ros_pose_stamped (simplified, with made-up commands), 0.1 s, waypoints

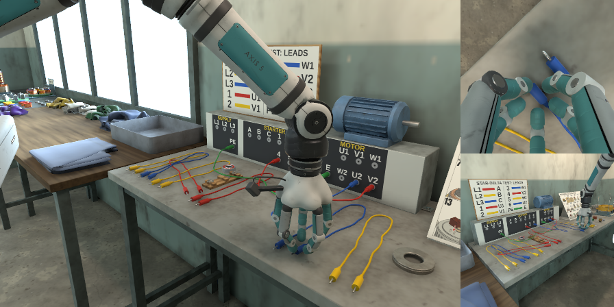R 666 -188 26, 0 0 -100, 97 26 0, 29, tips 0 -23 147, 21 -7 147, 13 19 147, -13 18 147, -22 -7 146. Camera 290 -667 403, 40 86 -31, 91 -42 -1
pose: {position: {x: 0.6656, y: -0.1885, z: 0.0258}, orientation: {x: -0.608, y: -0.794, z: 0.001, w: 0.000}}
gripper: {position: 0.0293}
thumb: {thumb_x: 0.0000, thumb_y: -0.0225, thumb_z: 0.1470}
index: {index_x: 0.0215, index_y: -0.0068, index_z: 0.1467}
middle: {middle_x: 0.0130, middle_y: 0.0187, middle_z: 0.1471}
ring: {ring_x: -0.0130, ring_y: 0.0185, ring_z: 0.1470}
little: {little_x: -0.0216, little_y: -0.0072, little_z: 0.1464}

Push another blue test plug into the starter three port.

pose: {position: {x: 0.6655, y: -0.1886, z: 0.0149}, orientation: {x: -0.609, y: -0.793, z: 0.000, w: -0.001}}
thumb: {thumb_x: 0.0000, thumb_y: -0.0232, thumb_z: 0.1469}
index: {index_x: 0.0214, index_y: -0.0067, index_z: 0.1468}
middle: {middle_x: 0.0136, middle_y: 0.0195, middle_z: 0.1473}
ring: {ring_x: -0.0133, ring_y: 0.0192, ring_z: 0.1472}
little: {little_x: -0.0216, little_y: -0.0071, little_z: 0.1463}
